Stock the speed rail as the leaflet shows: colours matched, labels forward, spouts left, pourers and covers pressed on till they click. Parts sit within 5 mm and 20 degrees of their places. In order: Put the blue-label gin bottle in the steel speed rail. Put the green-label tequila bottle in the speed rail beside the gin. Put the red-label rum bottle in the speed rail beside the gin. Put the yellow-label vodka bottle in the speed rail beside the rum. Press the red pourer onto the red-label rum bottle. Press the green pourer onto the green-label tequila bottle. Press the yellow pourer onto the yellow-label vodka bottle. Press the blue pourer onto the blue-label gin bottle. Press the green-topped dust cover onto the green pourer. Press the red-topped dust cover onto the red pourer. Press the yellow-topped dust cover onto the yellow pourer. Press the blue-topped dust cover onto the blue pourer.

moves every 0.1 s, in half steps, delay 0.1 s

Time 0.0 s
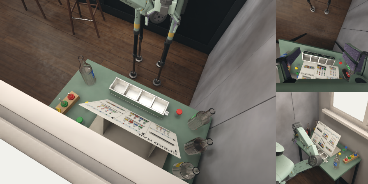C564 R535636401500600500597500478120e468614447

hold
B503501495
B510504483
B520507467
B528509452
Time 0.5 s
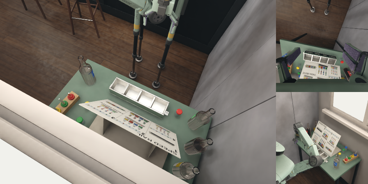C564 R532636399500600500597500474120e467614447

B534510442
B538512436
B537512437
B534511442
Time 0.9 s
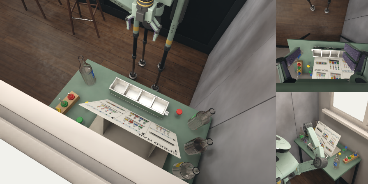C564 R510636388500600500591500458120e456614447

B528509452
B519506467
B509503483
hold
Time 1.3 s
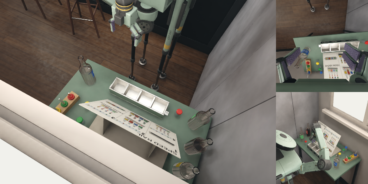C564 R494636383500600500584500446120e447614449

hold
hold
hold
hold
R480500496497506501460
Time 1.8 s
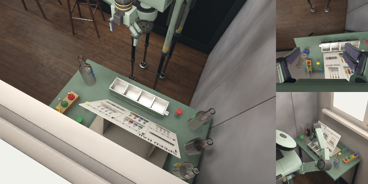C564 R494636383500600500584500446120e446614450

R455498489494514504460
R428498480490522509460
R409498474486526512460e496510529
R393504470486528513460e497510532
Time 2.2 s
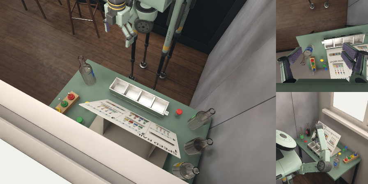C564 R482636380495600495577500436106e445616454

R387510469486530513460
R386518471487528514462
R391526475490524513500
R409530478493520512500
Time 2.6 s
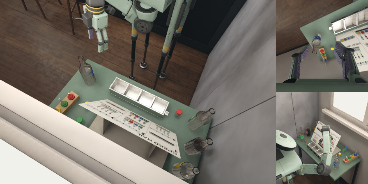C564 R461638374486598488564500423074e444619458

R435530485494512508500
R461522490495506507500
R485514496
R497506497499502502500
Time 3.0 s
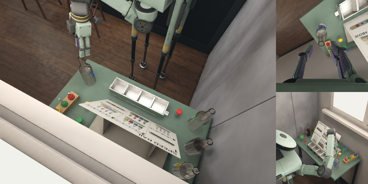C564 R445644371479597486555500417055e442623460

hold
R500502500
hold
hold
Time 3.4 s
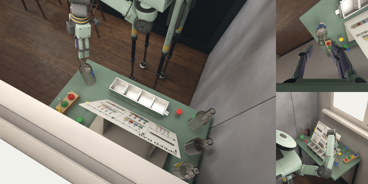C564 R445645370478597486554500416055e442623460

hold
R496522498
R493546497
R487566494
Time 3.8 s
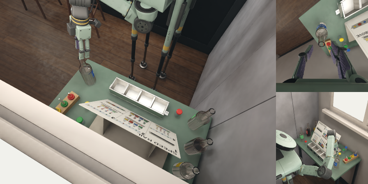C564 R444648370478597486554500416055e441624460

R488568493
R492556494
R494538498500500500460
R496520498500500500460
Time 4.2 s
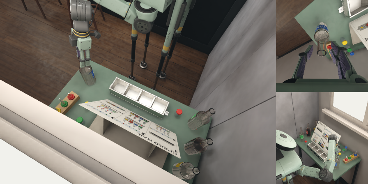C564 R442661369478597486554500416055e438631461

R498510499500500500460
R500502500500500500460
R500500500500500500460
R500500500500500500465
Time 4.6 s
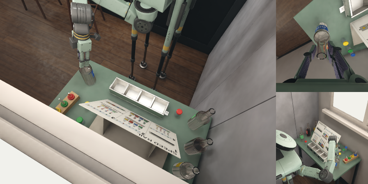C564 R442663369478597486554500416027e438632461

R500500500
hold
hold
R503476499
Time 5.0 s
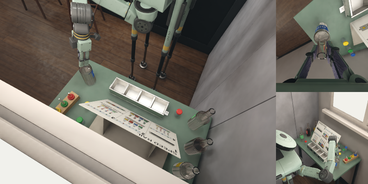C564 R442663369478597486554500416027e438632462

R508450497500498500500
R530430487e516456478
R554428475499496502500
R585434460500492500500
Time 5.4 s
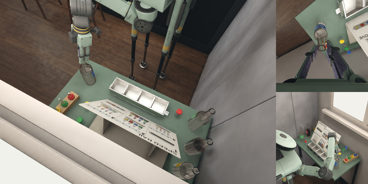C564 R446653367479597486555500417029e440627459

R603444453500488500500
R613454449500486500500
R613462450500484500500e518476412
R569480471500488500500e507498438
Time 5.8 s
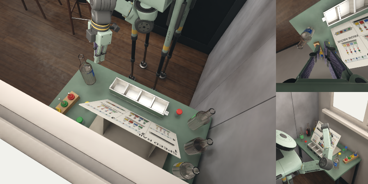C564 R469641357480597484563500422007e445616445

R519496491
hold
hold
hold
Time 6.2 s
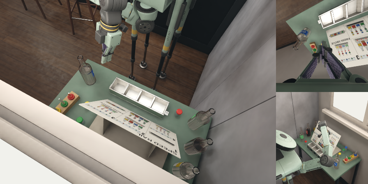C564 R475639354480597483566500425000e446616437

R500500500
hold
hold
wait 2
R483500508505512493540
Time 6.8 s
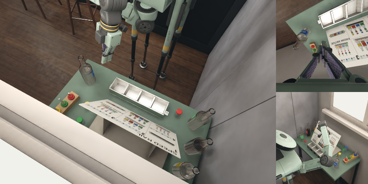C564 R475639354480597483566500425000e446616437

R466498518510524487540
R444496528514538478540
R428496532517550470540
R420500533517556461540
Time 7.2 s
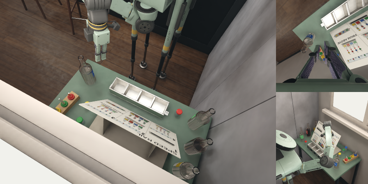C564 R466638359491599494548499412018e445616439

R417504532515556454533e485522520
R410512533512554453500e484526528
R405520533507550453500e483530534
R420524529501540461500e482532532
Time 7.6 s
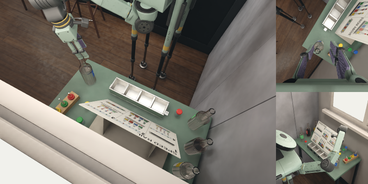C564 R444641367530596501503500400055e441623446

R443526521498530473500
R472520510499516487500
R492512503
R500506500500500500500
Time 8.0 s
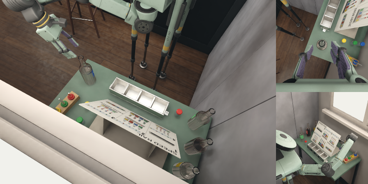C564 R436645370542591495488500401055e438628449

R500504500
hold
hold
hold
R507522499
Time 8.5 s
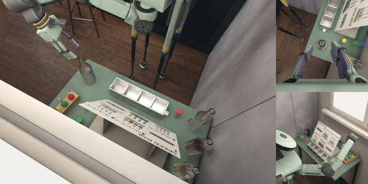C564 R436645370542591495488500401055e438628450

R514546497
R518562499
R520568498
R516554498
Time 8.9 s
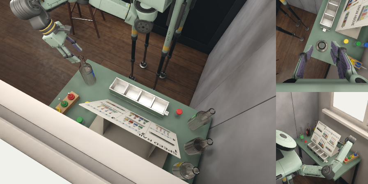C564 R439654369542591495488500401055e437633453

R512536498500500500460e497510512
R507520499500500500460
R503508499500502500460
R500502500500502500460
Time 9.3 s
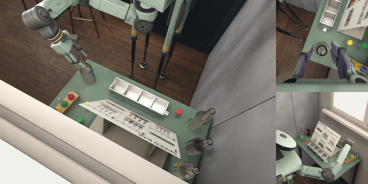C564 R442663369542591495488500401049e435636455

R499500502500500500460
R500500500500500500464
R500500500
hold
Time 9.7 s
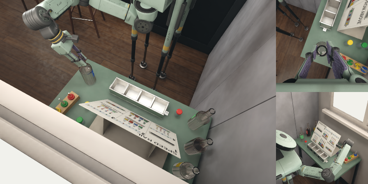C564 R441663369542591495488500401028e435636456

hold
R503476499
R509452495500498500500
R533432484498496499500
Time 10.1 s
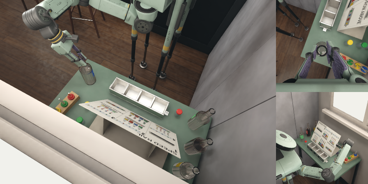C564 R442662369542591495487501401027e436636455

R559418469498494499500
R582422457500492500500e520452452
R597434450499490502500e523452447
R612448448497488501500e521462441
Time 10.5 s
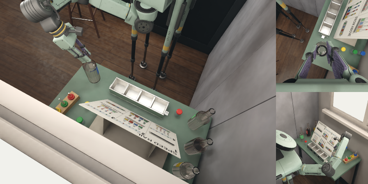C564 R456645361542591498493501400027e440625443

R613462449498488499500e512490431
R617474450501488498500e512500422
R622484450500486500500e519496421
R621494452498486499500e518506418
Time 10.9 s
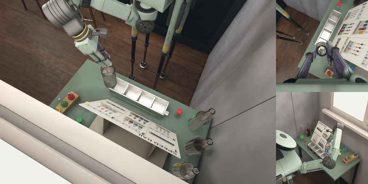C564 R479639351542591501501501400027e442623431

R624502453498488499500e523506416
R622510454501488498500e529510412
R616516458500488500500e532518411
R597520466498490499500
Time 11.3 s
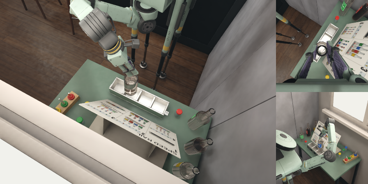C564 R509640340541591506513501401027e450625408

R574522475499492497500
R539516486
R516510494
hold
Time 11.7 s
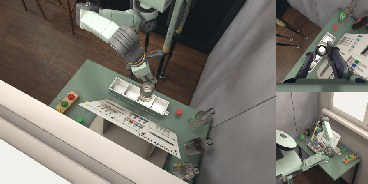C564 R522645336542590508518500402027e453626401

R497498501
hold
hold
hold
